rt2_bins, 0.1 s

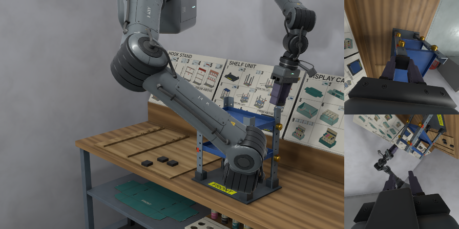R 312 -283 340, -2 100 0, -73 -1 -68, 38. L 367 183 337, -22 -4 -97, -56 -81 16, 34. Base. Camera 409 -1420 754, -25 93 -28, 97 25 -1

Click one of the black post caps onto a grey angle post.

0 128 128 128 128 128 128 153 128 127 125 128 128 128 255 128 128 128
